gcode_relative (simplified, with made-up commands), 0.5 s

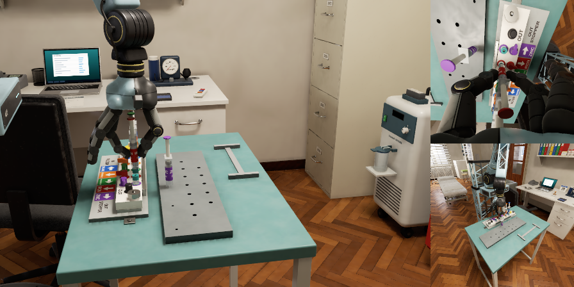R 471 -244 106, -4 0 -100, -100 1 4, 11, tips 0 -18 175, 30 95 176, 0 16 178, -30 96 176. Camera 395 -1228 466, 25 91 -34, 96 -27 -1

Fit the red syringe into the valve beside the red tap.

G91 G1 X0.0 Y0.0 Z0.0 A0.0 B0.0 C0.0 S19.4
M100 (thumb) 0.0 -13.4 2.9
M100 (index) 0.0 1.5 -0.3
M100 (middle) 0.0 17.7 5.2
M100 (ring) 0.0 2.4 -0.6
